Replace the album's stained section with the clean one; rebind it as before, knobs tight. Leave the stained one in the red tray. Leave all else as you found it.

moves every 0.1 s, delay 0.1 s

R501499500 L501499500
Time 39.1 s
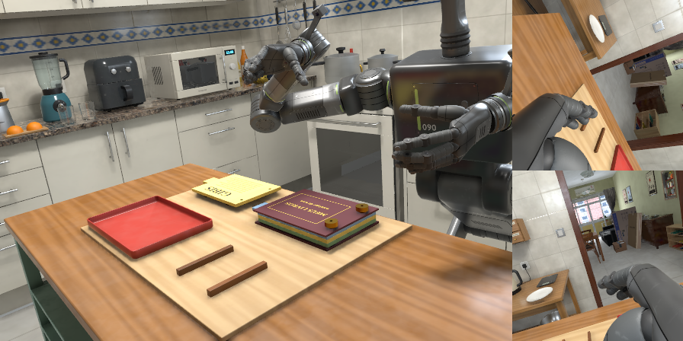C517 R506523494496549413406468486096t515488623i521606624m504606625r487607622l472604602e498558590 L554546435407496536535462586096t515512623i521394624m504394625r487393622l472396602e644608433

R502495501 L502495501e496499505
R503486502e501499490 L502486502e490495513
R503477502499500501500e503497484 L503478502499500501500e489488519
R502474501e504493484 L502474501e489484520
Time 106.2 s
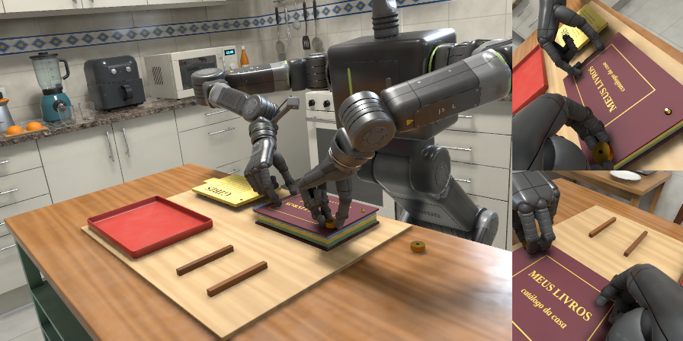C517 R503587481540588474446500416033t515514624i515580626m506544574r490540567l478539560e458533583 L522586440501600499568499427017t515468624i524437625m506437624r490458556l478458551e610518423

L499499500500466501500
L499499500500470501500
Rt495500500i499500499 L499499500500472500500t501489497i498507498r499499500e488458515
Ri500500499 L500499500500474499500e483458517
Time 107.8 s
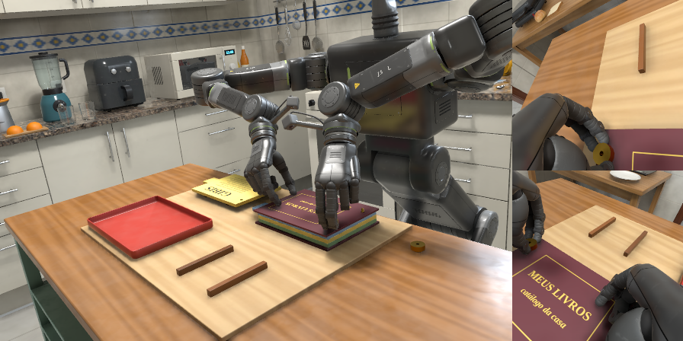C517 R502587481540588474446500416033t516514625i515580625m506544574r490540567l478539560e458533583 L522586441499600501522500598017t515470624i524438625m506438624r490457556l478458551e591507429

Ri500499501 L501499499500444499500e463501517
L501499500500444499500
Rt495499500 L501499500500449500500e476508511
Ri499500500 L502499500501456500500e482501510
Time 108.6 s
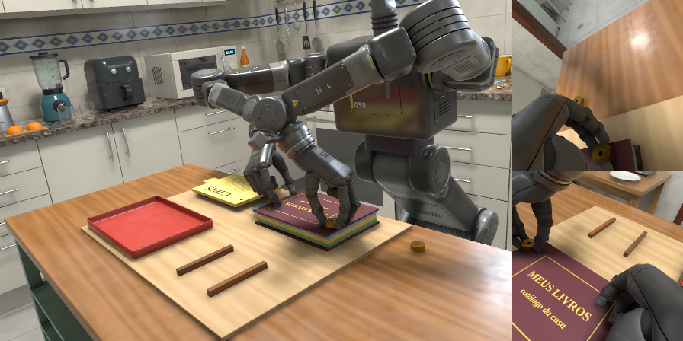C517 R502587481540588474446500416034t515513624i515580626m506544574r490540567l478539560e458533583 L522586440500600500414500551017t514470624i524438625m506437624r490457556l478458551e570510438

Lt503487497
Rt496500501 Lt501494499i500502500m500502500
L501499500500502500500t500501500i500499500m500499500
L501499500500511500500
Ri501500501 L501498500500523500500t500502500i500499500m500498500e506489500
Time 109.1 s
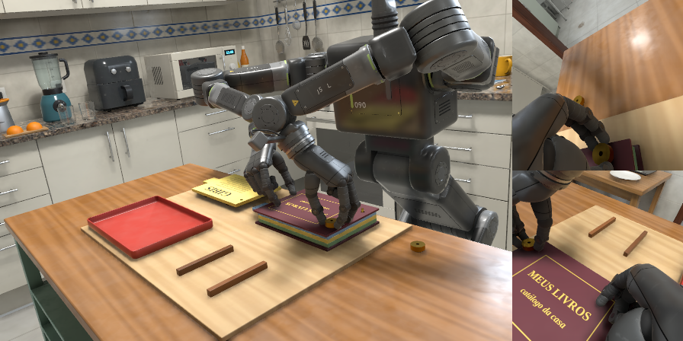C517 R502587481540588474446500416033t515514625i514581625m506544574r490540567l478539560e458533583 L522586441500600500415500552018t514470624i524437625m506437625r490457556l478458551e570509438

L501497500500536500500t500502500i500498500m500498500
L501498500500547500500t500503500i500496500m500497500
Ri500499500 L501498500500554500500t500503500m500497500
L501499500500556500500e534488487
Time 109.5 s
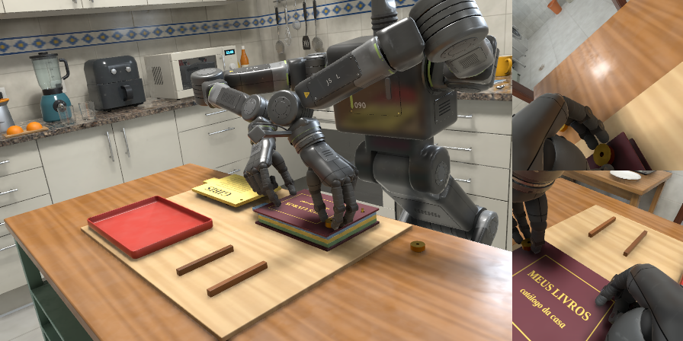C517 R502587481540588475446500416033t516514625i515581626m506544574r490540567l478539560e458532583 L522586440500600500449500586024t514473624i524435625m506434625r490457556l478458551e575505437

L501499500500555500500i500498500m500498500r500502503l500501501
Rt496499499 L501499501501555500500t501501500i500498500r500502506l501502505
L501500501501555500500r500502506l500502504e553512480
L501499500500555500500m500499500r500500503l501501506
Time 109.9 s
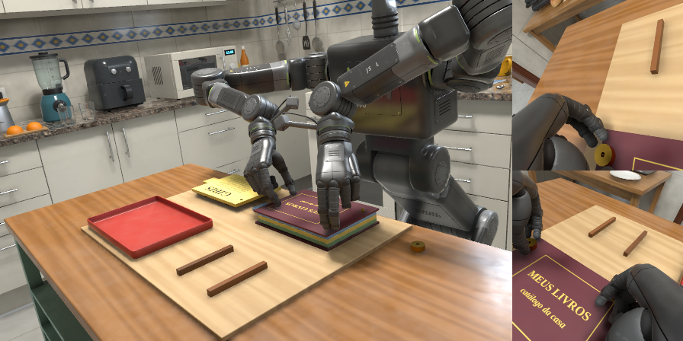C517 R502587481540588475446500416033t516514625i515580626m506544574r490540567l478539560e458533583 L522585441501600501538499593029t514476624i524431625m506431625r490459560l478460554e597504428

L501499499500553501500r500500502
L500499499500548501500i500499500r500500502l501501504e541506494
L500500500501544500500r500501503l500500502
L500499500501537500500r500500502l500500501
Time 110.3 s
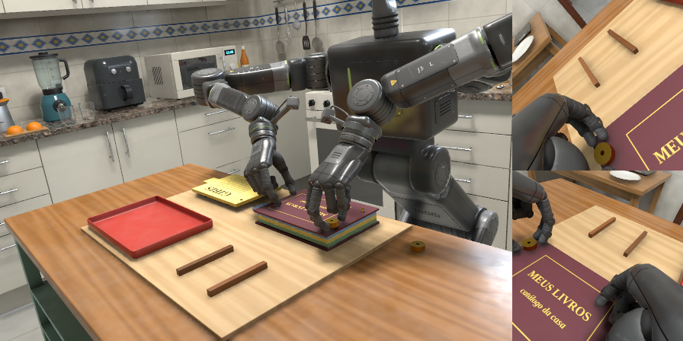C517 R502587481540588474446500416034t515513624i515580625m506544574r490540567l478539560e458533583 L522586441501600500591499542030t514476624i524431625m506431625r490460564l479461559e614507425

L500499499500532501500r500500502
L500498499500530501500
L500499500500529500500e506519495
Rt496500500 L500499500500530500500e506533492
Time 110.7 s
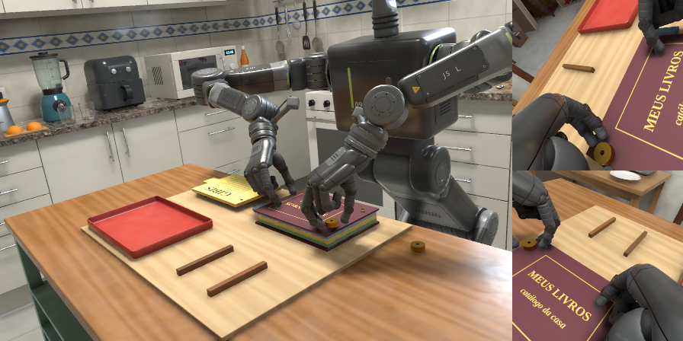C517 R502587481540588474446500416033t515513624i515580625m506544574r490540567l478539560e458533583 L522585440501600500600499495031t514476624i524430625m506430625r490460566l479461559e618510424

L501500500500532500500e502537493
L500499501500533500500e496537494
L500499501500539500500e487536496
L501500501500548500500
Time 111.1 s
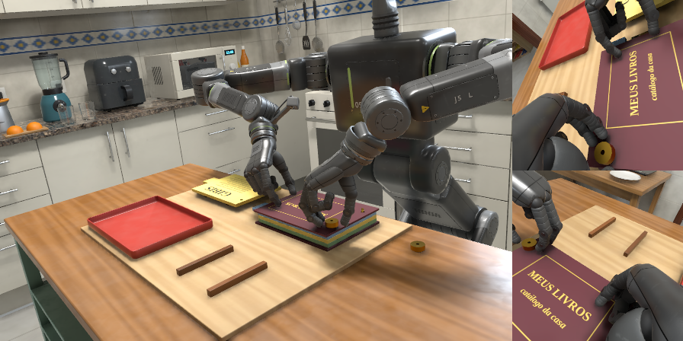C517 R502587481540588474446500416033t515513624i515580625m506544574r490540567l478539560e458532583 L522585440501600500587499451031t514476624i524430625m506430625r490460566l479461559e616526422

L500499501500553501500
Ri500501499 L499499502500556501500
L499499501500556500500e449505507
L500499501500557500500
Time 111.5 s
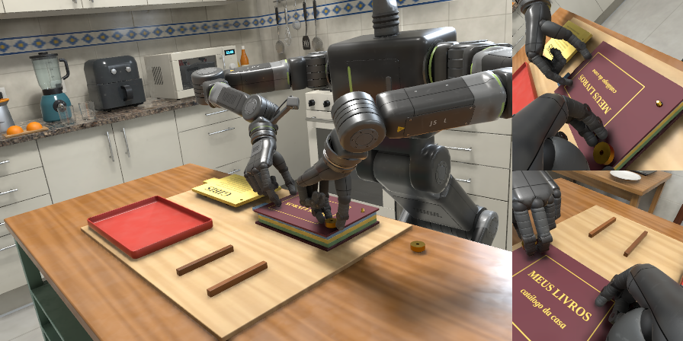C517 R502587481540588475446500416034t515513624i515580625m506544574r490540567l478539560e458532583 L522586440500600500538500407031t514476624i524430625m506430625r490460566l479461559e604531422

Ri500500501 L500498501499557500500e449494515
Rt496501501 L500498501499556500500
L501498500498556500500e458489518
Rt496501500 L501501500498556499500e464484518
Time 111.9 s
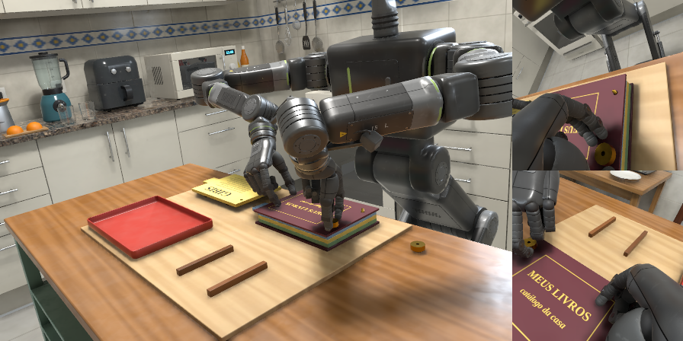C517 R502587481540588474446500416034t515513625i515581626m506544574r490540567l478539560e458532583 L522586441499600501449500414031t514476624i524430625m506430625r490460566l479461559e579529429

L500500499498550500500e472478516
L500500499499542500500e480480513
L501499499499527500500
L502500499499512499500
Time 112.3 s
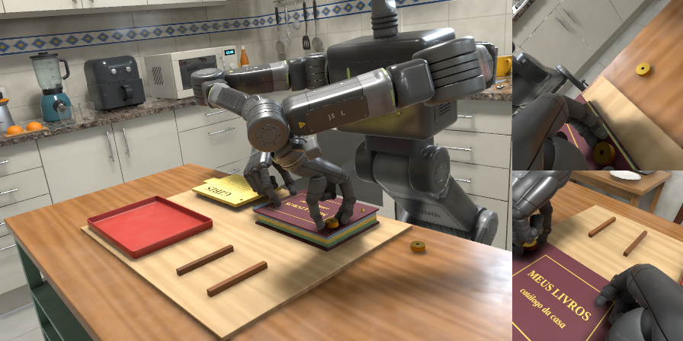C517 R502587481540588474446500416033t516514625i515580626m506544574r490540567l478539560e458533583 L522586441499600501406500465031t514476624i524430625m506430625r490460566l479461559e571522434

L501499499
Ri500499500
hold
Rt496500500i500499499 Lt501494500i500505500m500506500
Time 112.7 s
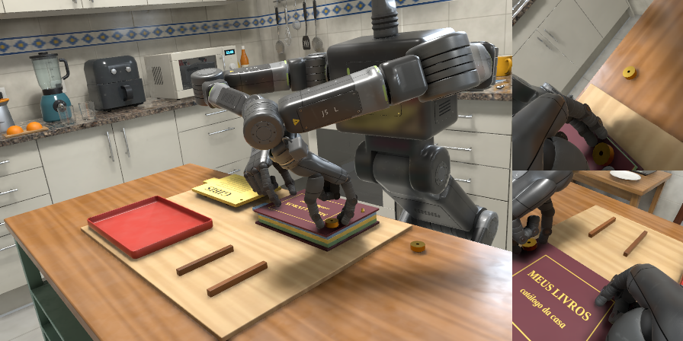C517 R502587481540588474446500416033t516514625i515580626m506544574r490540567l478539560e458533583 L522586440500600500405500470031t514476624i524430625m506430625r490460566l479461559e570522435

L501499500500499501500t501493501i500508501m500507501
Lt501496500i500501500m500501500r500500499
L501499500500498500500t500499500i500501500m500501500r501500500
Ri500501501 L501500501500498500500t500501500i500505500
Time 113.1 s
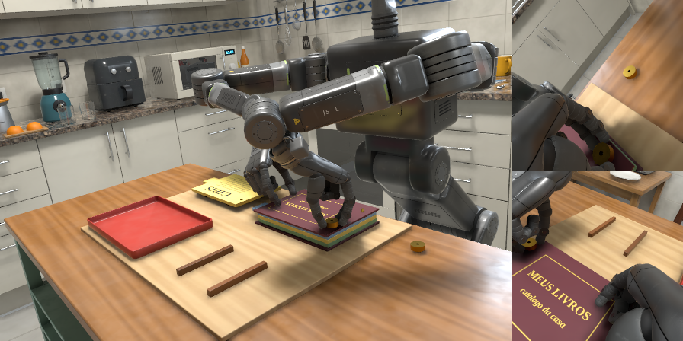C517 R502587481540588475446500416033t516514625i515579625m506544574r490540567l478539560e458533583 L522586440499600500405499469022t515471625i524435625m506435625r490460566l479461559e571522434

L501500501500496500500t500494499i499505500m500504500r500499500
L501499500500487500500t501489497i499506498m500505498r499500497l500500498
L501499500500476500500t501487496i499505498m500505498l501500497
L501499500500463500500i499506498m500505498r500500497e513504492
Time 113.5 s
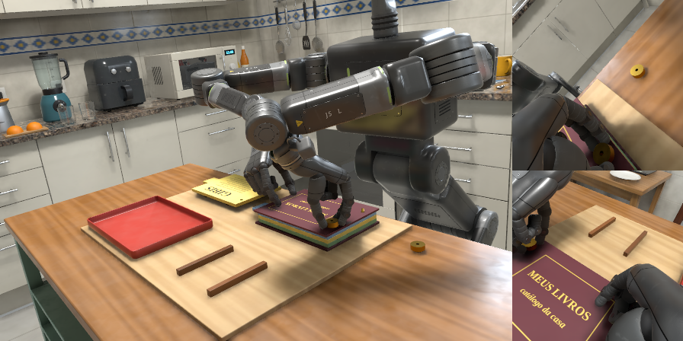C517 R502587481540588474446500416033t516514625i515580626m506544574r490540567l478539560e458533583 L522586441500600500413500451018t514470624i524437625m507437625r490460564l479461558e572524433

L501499500500452500500t502489498r500500497l501499498
Rt496499499 L501499500500446500500t502488497r500500497l501500498e532502484
L501499500500445501500i499507498r500500497l500500498
Ri500500499 L501499500500445501500r500500497l500500498e546498483
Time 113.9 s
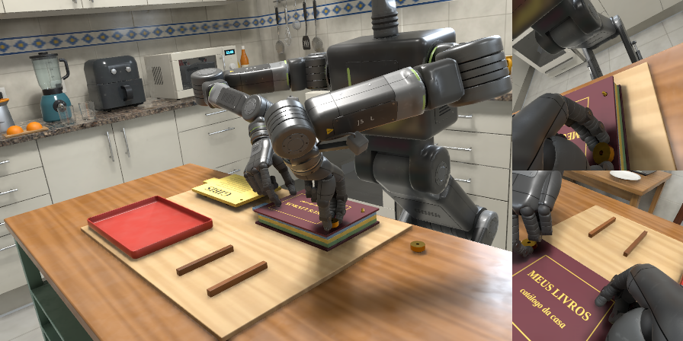C517 R502587481540588474446500416033t516513624i515580626m506544574r490540567l478539560e458533583 L522586440500600499470499405017t514469624i524437625m507438625r490460560l479460555e585525427

L501499500500445500500t503487496m499506498l500500498
Rt496500500 L501499500500445500500t503486496i499508498r500499498l500499498e550494489
L501499501500444501500r500499498l500499498
Ri500500501 L501499501500447501500e545486497
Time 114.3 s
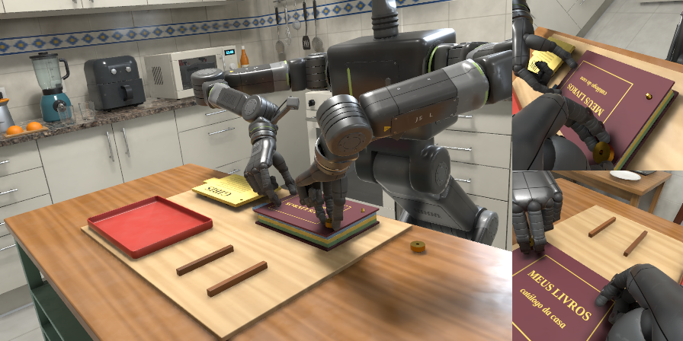C517 R502587481540588474446500416033t516513624i515580625m506544574r490540567l478539560e458533583 L522586440501600499548499412017t514469624i524437625m506438625r490459558l478459552e605522423

L501499501500449501500r500499499l500499499
L500499501499456500500
Re499503500 L500500501499464500500e514477504
Rt496500501 L500499501500469501500t503488497i498507498m500505499r499499499
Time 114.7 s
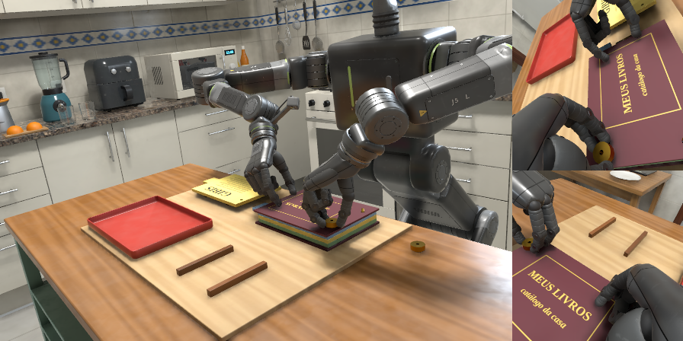C517 R503587481540588474446500416033t515514624i515580626m506544574r490540567l478539560e458532583 L522586440501600500591499460016t515469624i525438626m506438625r490458557l478458551e616514423

L500499501500471500500t503490498i498506498m500503499
L500500501500472500500r499499499e498478506
Rt496500500 L501500501500473500500t502490497e498492503
L501500501500472500500t502489497e501508498
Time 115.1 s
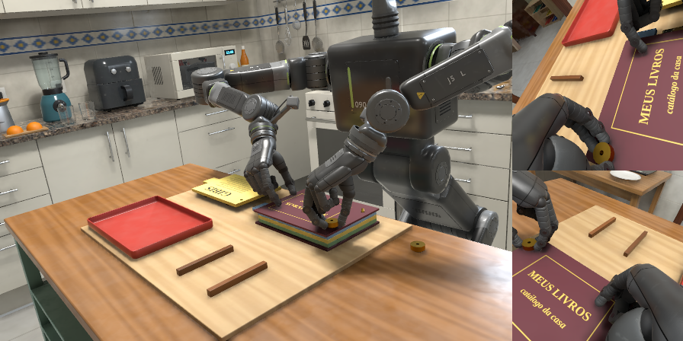C517 R502587481540588475446500416033t515514625i515580626m506544574r490540567l478539560e458532583 L522586441500600500600500499017t515470625i524437625m506438625r489458556l478458551e616506426

L500500500500472500500t503487496i499507498m500504498r500499500e501517495
L500500500500467500500t503487496i499508498m500506498e495523494
Re500503500 L500499500500457499500t503486496e484524494
L500499500500449500500
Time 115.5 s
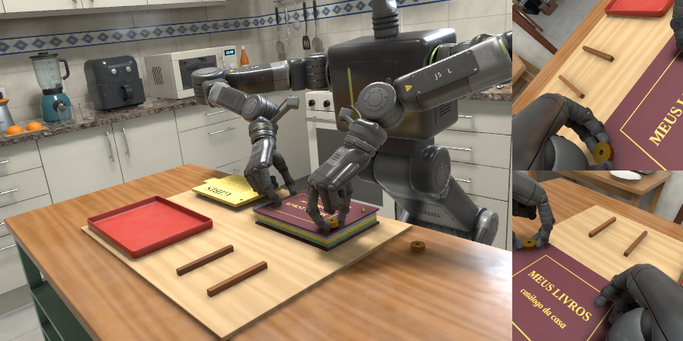C517 R503587481540588475446500416033t515514625i515580626m506544574r490540567l478539560e458532583 L522586441501600501588499547017t515469624i524437626m506438625r490457556l478458551e614514423

L500499500499445500500
L499499500499445499500i498508497e447495508
Rt497500500 L499500500500444499500e445495512
L500499500499443499500e446494516
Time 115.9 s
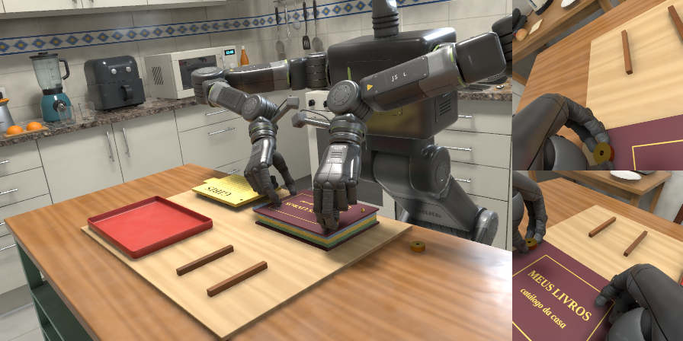C517 R503587481540588475446500416033t515514625i515580626m506544574r490540567l478539560e458532583 L522586441500600501538499593017t515470624i524438625m506439625r490457556l478458551e600515425

Rt497499499 L500499500499444499500
L500499500500444499500e459500517
L501499500500443499500e462490521
L501499500500447499500e468482522
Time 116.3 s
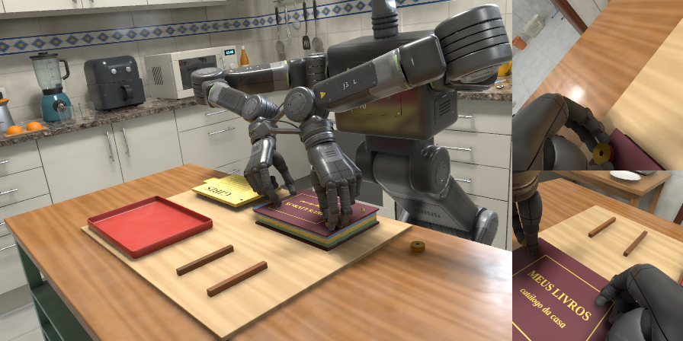C517 R502587481540588474446500416033t516513624i515580626m506544574r490540567l478539560e458532583 L522586441499600500449499586017t514470624i523438625m506439625r490457556l478458551e577512433

Ri499501499 L501499500500454499500e477488517
L501499500500465500500e484495511
Rt496499500 L501499500501482500500
hold
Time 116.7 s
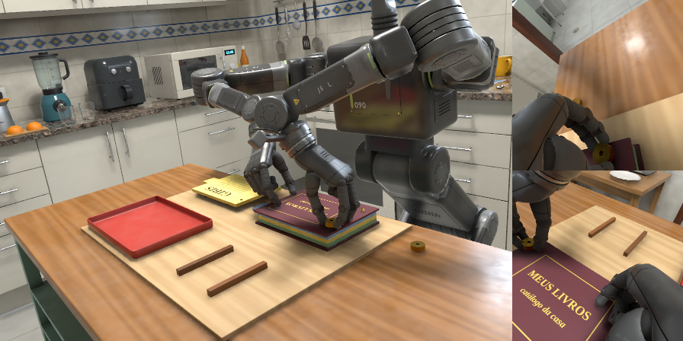C517 R502587481540588474446500416033t516514624i515580625m506544574r490540567l478539560e458532583 L522586441499600499414500552017t514470624i523438625m506439625r490457556l478458551e570509438

L501499500
Ri500500501
Lt502491498i500504499m500503499
Rt496500501 L501499500500501499500t500498500i500501500m500501500
L501499500500507500500t500501500i500499500m500499500
Rt495500501 L501498500501519500500t500501500i500498500m500498500
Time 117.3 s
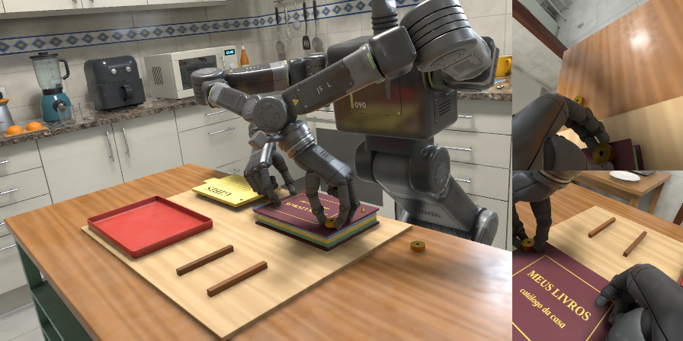C517 R502587481540588474446500416033t516513624i515580626m506544574r490540567l478539560e458532583 L522586441500600499414500552018t514471625i524438625m506438625r490457556l478458551e570509438

L501498500501532500500t500502500i500498500m500498500
L501498500501545500500t500502500i500497500m500498500e516487495
L501498500500552500500t501505500i500495500m500494500r500502502l500501502
Rt495500499 L501498501500555500500t501504500m500494500r500503504l501502503
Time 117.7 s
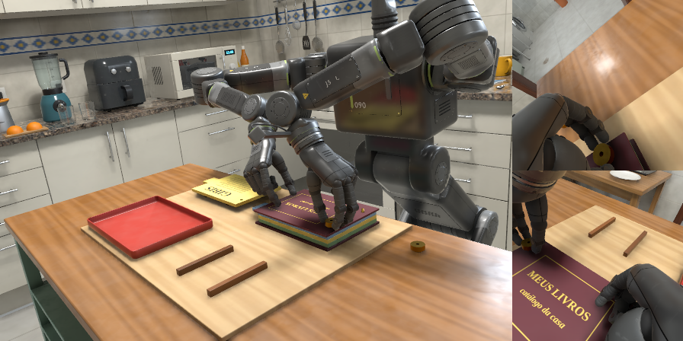C517 R502587481540588474446500416033t516514625i515580626m506544574r490540567l478539560e458532583 L522585440500600501453499588024t514473625i524434625m506435625r490457556l478458551e577504436

L501499500500555500500m500496500r500503504l500501502e537492486
Rt495499499 L501499500500555500500r500501506l501501505
L501499501500555500500e550509481
L501500500500556500500l501501504
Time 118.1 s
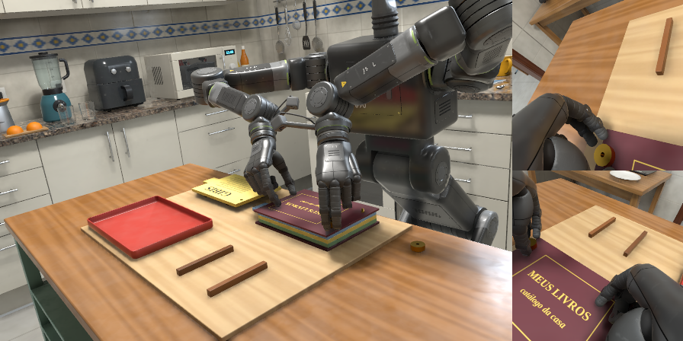C517 R502587481540588474446500416033t515514624i515580626m506544574r490540567l478539560e458532583 L522585440500600501522499597031t515477625i524431625m506430625r490460561l478460555e590502431

L501499499500554500500r500500502l500500502
L501499500500549500500r500500502l500500502
L501499500501545500500t500499500e533504497
Ri500500499 L500499499501539500500
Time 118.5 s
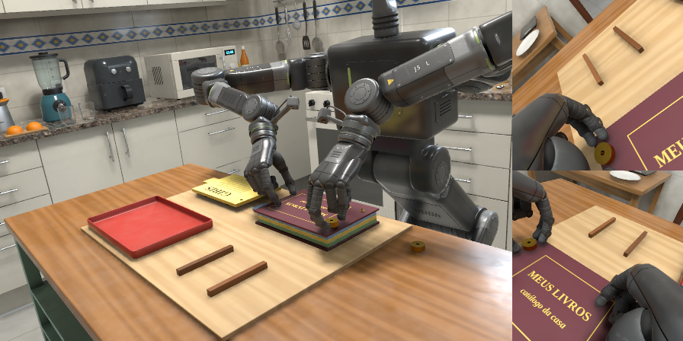C517 R502587481540588474446500416033t515513624i515580626m506544574r490540567l478539560e458532583 L522585441501600500585499553031t515477625i524431625m506430625r490460565l478461559e610507425

L499498499501533501500e512497501
Rt496500500 L499499500500530501500
L500499500500529501500e508515496
Ri500500501 L500500500500530500500e507532492
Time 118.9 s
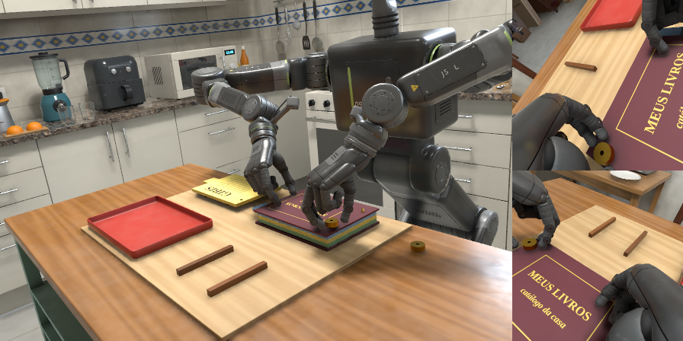C517 R502587481540588475446500416033t515514624i515580625m506544574r490540567l478539560e458532583 L522585441501600500600499498031t515476625i524431625m506430625r490460566l478461560e618509425

Re500505500 L500500500500532500500e504537492
L500499500500533500500e497535494
L500499501500537500500e490538495
L501499501500545500500
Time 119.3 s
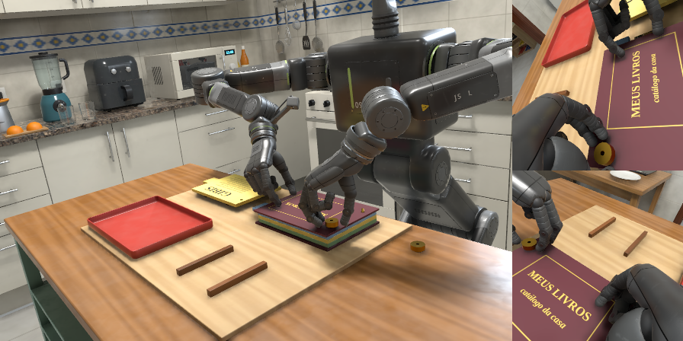C517 R502587481540588474446500416033t515513624i515580626m506544574r490540567l478539560e458532583 L522585440501600500589499454030t515476625i524431625m506430625r490460566l478461560e617524422

L501500501500552500500
L499497501500555501500
Rt497500500 L499499501500556500500e450506507
Ri500501499 L500499501500556500500
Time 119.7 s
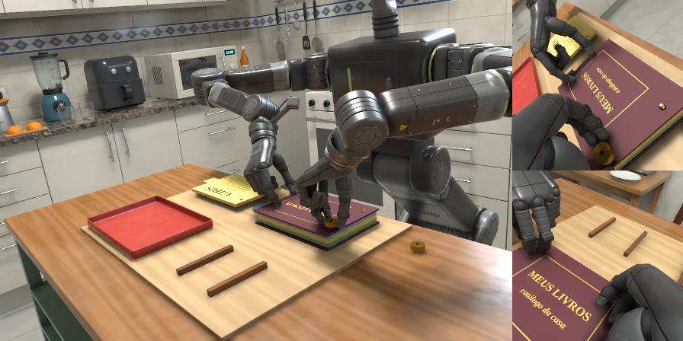C517 R502587481540588474446500416033t515513624i515579626m506544574r490540567l478539560e458532583 L522585440500600500543500410030t515476625i524431625m506430625r490460566l478461560e605531422

L500499501500556500500e448495514
L500500501499555500500
L500498500498557500500e456491518
L501500500498556500500e463484518
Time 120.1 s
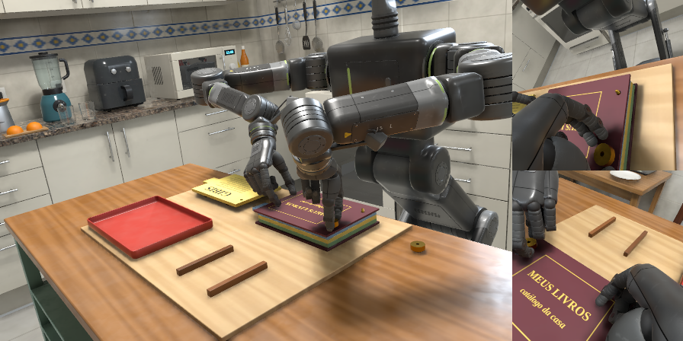C517 R502587481540588475446500416034t516513624i515580625m506544574r490540567l478539560e458532583 L522585441499600501454500411030t515476625i524431625m506430625r490460566l478461560e580530429

Ri500500501 L500500499498552500500e468475518
L501500499498545499500
L501499500499533499500
Rt496500500 L501500500500516500500e494496504
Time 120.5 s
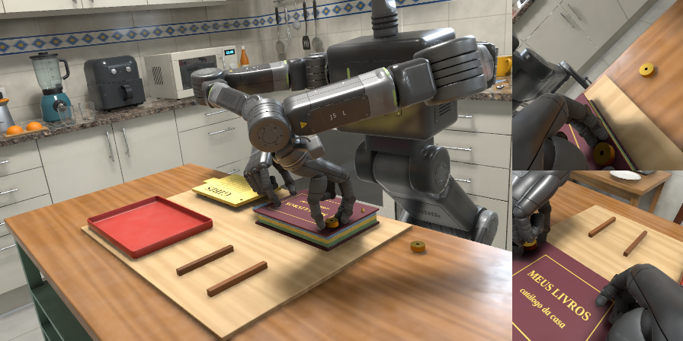C517 R502587481540588474446500416033t516514624i515581626m506544574r490540567l478539560e458532583 L522586441500600500407500463030t515476625i524431625m506430625r490460566l478461560e571523434

Ri500499500
hold
L501499500
Lt500494500i500505500m500505500
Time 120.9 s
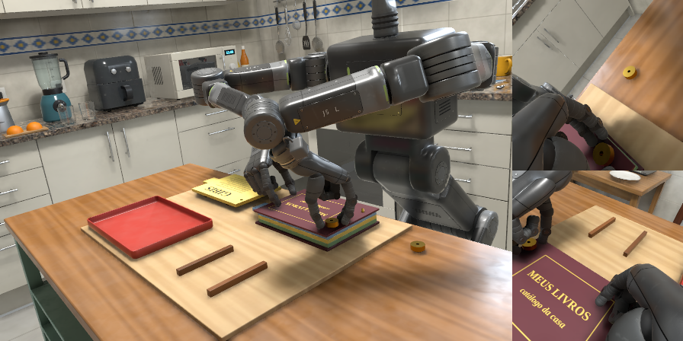C517 R502587481540588474446500416033t516514624i515580626m506544574r490540567l478539560e458532583 L522586441500600500405500470030t515476625i524431625m506430625r490460566l478461560e571522435

hold
L501499500500499500500t500494500i500505500m500505500
L501499500500498500500t500499500i500505500m500505500
L501499500500498500500t500498499i500501500m500501500
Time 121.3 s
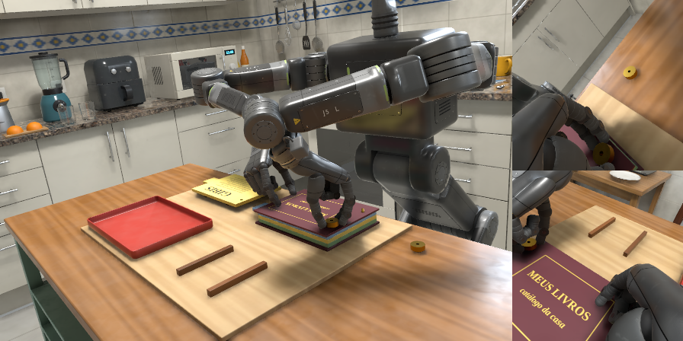C517 R502587481540588474446500416033t516513624i515580626m506544574r490540567l478539560e458532583 L522586440500600500405500469020t515472625i524437626m506436625r490460566l478461560e571522434

Ri500499499 L501500500500497500500t501493498i499502499m500501499r500500499l501500499
L501500500500491500500t501487496i499503498m500503498r500500497l501500497
Rt495500500 L501499501500479500500t502484495i499506498m500506497
Ri500501500 L501499501500466500500t502485496r500500497l501500497
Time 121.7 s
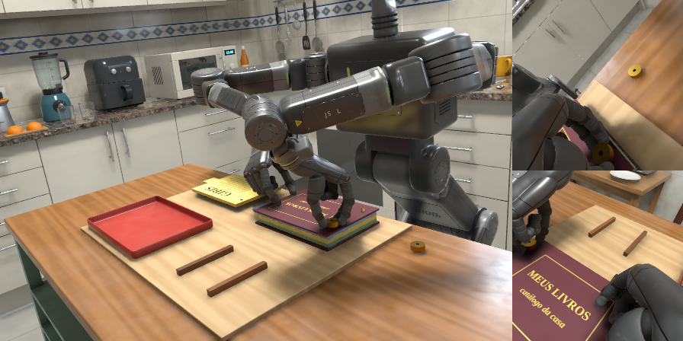C517 R502587481540588474446500416033t516514624i515579625m506544574r490540567l478539560e458532583 L522586440500600500411500454018t514470624i524437625m506437625r490460564l479461557e572524434

Ri500501501 L501499501500455500500r500500497l501500497e520502489
L501499500500447500500
L501499501500444500500r500500497l500500498
L501499501500445501500r500499497l500500498e545499483
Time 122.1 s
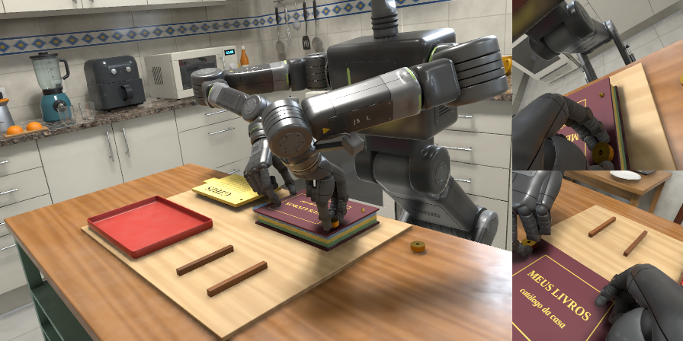C517 R502587481540588475446500416033t516514625i515580626m506544574r490540567l478539560e458532583 L522586440500600499455500411017t515469624i524437625m506437624r490460561l479461555e579525430

L501499501500445501500
L501499501500445500500r500499498l500499498e550494488
L501499501500445500500
L500499501500445500500e546489495
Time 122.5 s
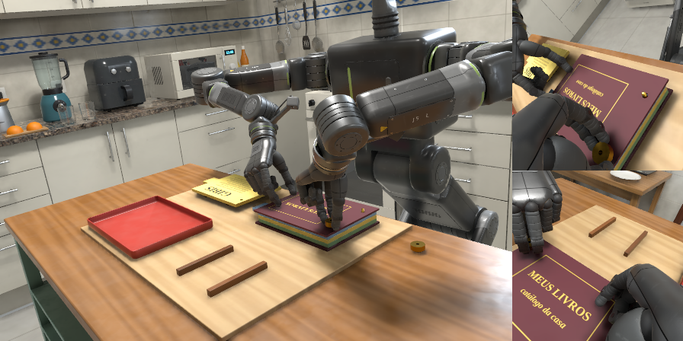C517 R502587481540588475446500416033t515514624i515580626m506544574r490540567l478539560e458532583 L522586440501600499533499406017t514469624i524438625m506437624r490459558l479460552e599524423

L500499500500449501500r500499499l500499499
L500499500500453501500e529480502
L500499500500460501500
L499499500500467500500t502487496r499499499l500499499
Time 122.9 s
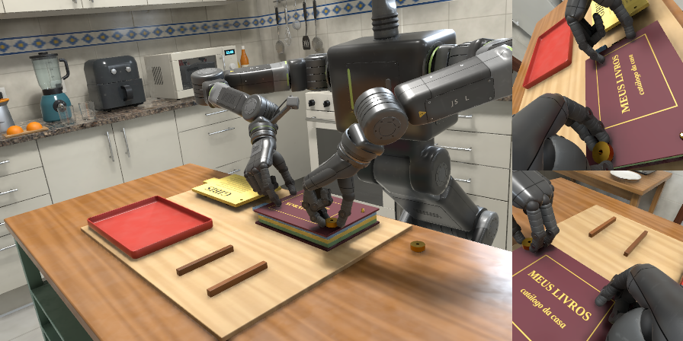C517 R503587481540588475446500416033t515514625i515580626m506544574r490540567l478539560e458532583 L522586440501600500590499456017t515469624i524437625m506437625r490458557l478459551e616515423

L499499500500471500500e500472507
L500499500500472500500e498475507
L500499500500473500500e501489503
L500500500500472500500e501503499
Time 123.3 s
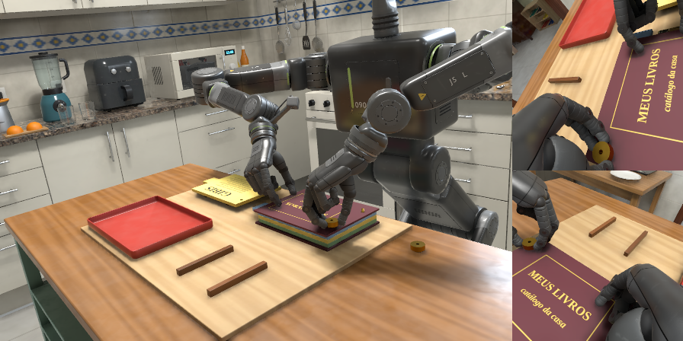C517 R503587481540588475446500416033t515514625i515580626m506544574r490540567l478539560e458532583 L522586441501600500600499496017t515469624i524437625m506437624r490458556l478458551e617507425

Rt496499500 L500500500500472500500e500514496
L499499500500469500500e498521494
L499499500499461500500e488526493
L500499499499452500500
